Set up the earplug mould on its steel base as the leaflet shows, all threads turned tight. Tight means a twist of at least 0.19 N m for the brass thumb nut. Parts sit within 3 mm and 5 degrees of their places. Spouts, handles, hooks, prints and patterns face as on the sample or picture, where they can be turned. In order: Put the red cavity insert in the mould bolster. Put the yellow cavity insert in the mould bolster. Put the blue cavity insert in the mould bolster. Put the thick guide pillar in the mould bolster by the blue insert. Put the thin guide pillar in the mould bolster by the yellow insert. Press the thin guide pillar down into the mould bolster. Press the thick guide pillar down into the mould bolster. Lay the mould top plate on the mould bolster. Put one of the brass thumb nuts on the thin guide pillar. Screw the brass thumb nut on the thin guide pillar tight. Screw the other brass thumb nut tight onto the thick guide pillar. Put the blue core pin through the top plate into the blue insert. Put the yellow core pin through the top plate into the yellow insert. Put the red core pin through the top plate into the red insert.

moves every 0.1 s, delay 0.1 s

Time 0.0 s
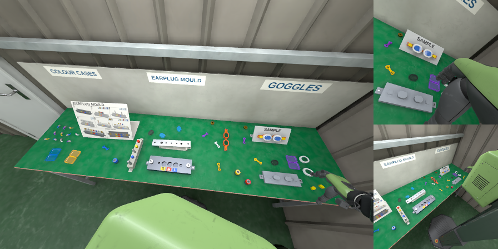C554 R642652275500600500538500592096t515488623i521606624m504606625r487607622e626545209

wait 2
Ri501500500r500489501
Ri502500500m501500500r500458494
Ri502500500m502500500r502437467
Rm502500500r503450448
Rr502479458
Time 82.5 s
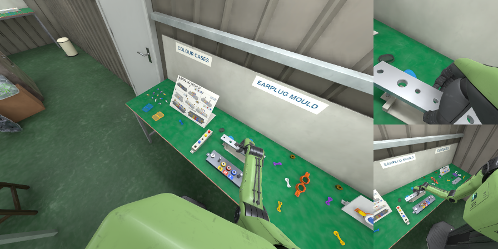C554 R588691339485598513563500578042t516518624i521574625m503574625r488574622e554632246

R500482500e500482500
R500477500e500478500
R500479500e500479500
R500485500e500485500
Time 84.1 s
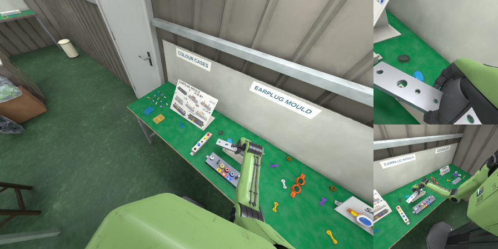C554 R580685335491600498544506590042t516518624i521574625m503574625r488574622e550633245

R488488487492483495500
R490489488492483495500
R491491487492484496500
R493492487492484496500
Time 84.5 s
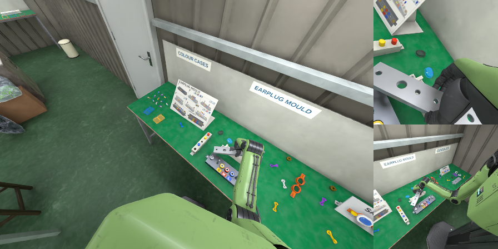C554 R576681329502599485521514597042t514518624i521574625m504575626r488575622e547633244

R494493487492483496500
R495493488492483496500
R496494488492483497500
R498495489492483497500
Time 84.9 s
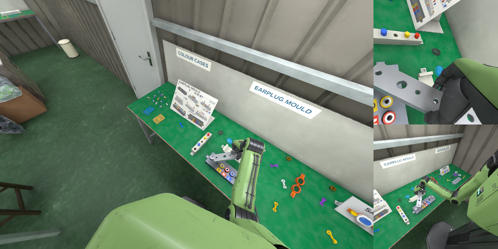C554 R574678323513596475498525597042t514518624i521574625m504575626r488575622e545634244

R499497490492483497500
R499497490492483498500
R500498490492483498500t503541485m501487496r500493499
R500499491492483498500
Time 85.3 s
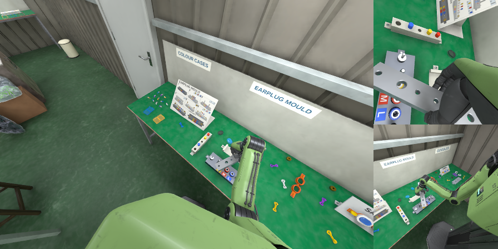C554 R573677318524592469475537589042t514518624i521574625m504575626r488575622e545633246

R501500491492482499500
R501500491492482499500
R501501492493483500500
R501501493493483500500
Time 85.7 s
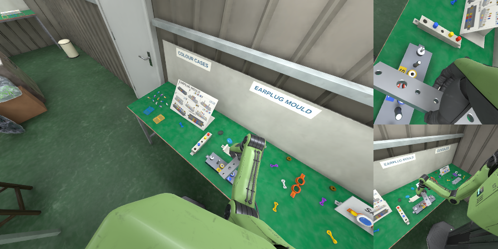C554 R574677314535588466453547575042t514518624i521574625m504575626r487575622e546632248

R501502493493483501500
R501502493493483501500
R501503494493482502500
R501503495493482502500
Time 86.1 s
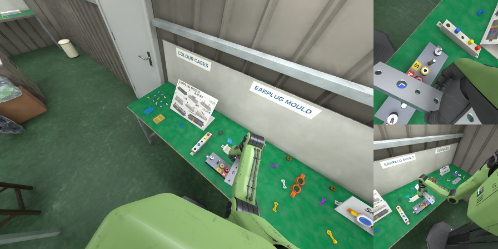C554 R575678311542584467436554555042t514518624i521574625m505575626r487575622e547632250

R500503496493483503500
R500503496493483503500
R499503497494483504500
R499503498494483505500
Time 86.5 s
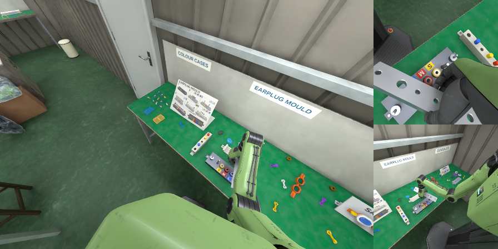C554 R575680309547583470422555530042t514518624i521574625m505575626r487575622e548630253

R498502499494482505500
R497502500495483506500
R496501501495483506500
R496502501495483507500
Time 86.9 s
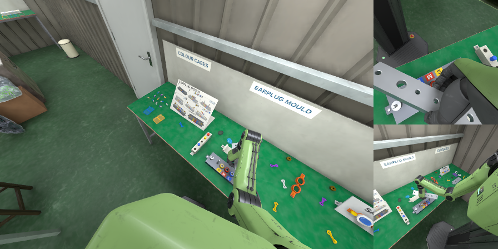C554 R575682309548585476413550504042t514518624i521574625m505575626r487575622e549629257

R496501503495483507500
R495501503495484508500t504541485r500492498
R495501504496484508500
R494502504496484509500
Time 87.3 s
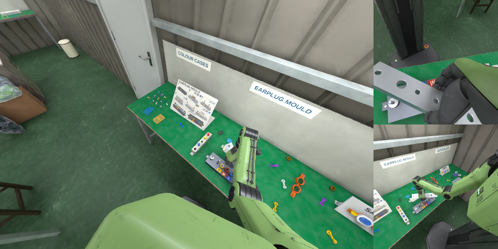C554 R573683310544588481411539478042t514518624i521574625m504575626r487575622e550626262

R493502504496484509500
R493503503496484509500
R494504501496484510500
R494505500496484510500
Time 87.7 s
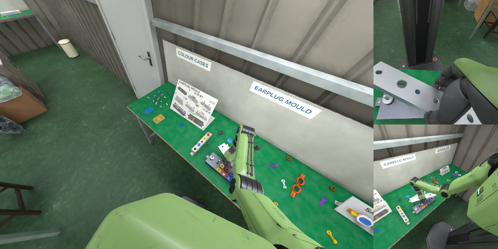C554 R570685312536592485415525454042t515518624i521574625m504575625r487574622e551622268

R494507498497484510500
R494509496497485510500
R494509494497486510500
R495508494497488509500
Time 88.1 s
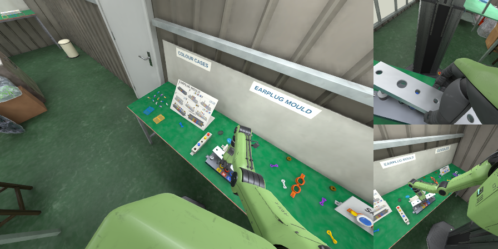C554 R567688311524596487425510434042t515518624i521574625m504574625r487574622e553618272

R496506495498491507500
R497504496498494505500
hold
hold
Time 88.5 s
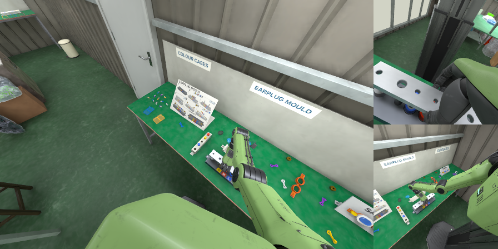C554 R565692308515598486436499424042t515518624i521574625m504574625r487574622e554616276

hold
hold
R500500500
R500501500501501499500
R501502500
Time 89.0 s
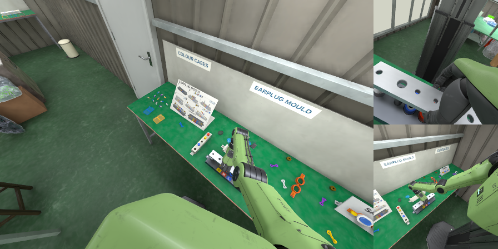C554 R565692308515598486436499424042t515518624i521574625m504574625r487574622e554616276

R500502499501501499500
hold
hold
hold
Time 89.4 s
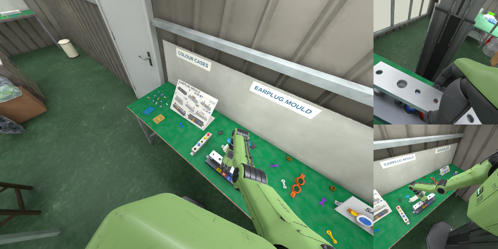C554 R565693308516598487434501424042t515518624i521574625m504574625r487574622e554616275

R500499500
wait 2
R500500500
R500501500
R500501500e501502501
R500501501e500503501
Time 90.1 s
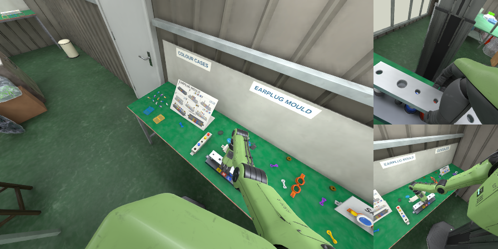C554 R566694308516598487435501424042t515518624i521574625m504574625r487574622e554616275

R500502500e500504500
R500502500e500504500
R499502500e500505500
R499502500e500505501
